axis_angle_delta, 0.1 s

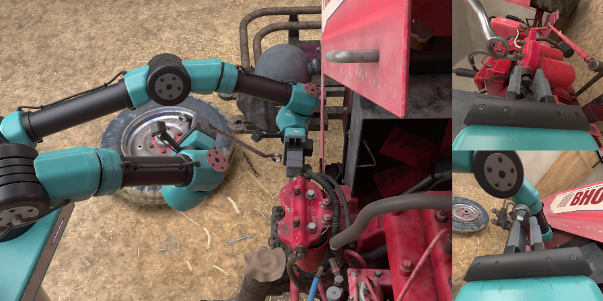R 549 256 1094, -8 100 -2, 64 7 76, 12. L 764 305 899, 9 -100 0, -6 -1 -100, 23. Camera 836 -598 1972, -18 65 -74, 98 17 -9

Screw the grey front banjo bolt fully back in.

right position: 0.0 0.0 0.0; rotation: 0.32 -0.95 -0.06 0.2; gripper: 0.0
left position: 0.1 -0.1 0.6; rotation: -0.08 1.00 0.00 26.1; gripper: 3.1
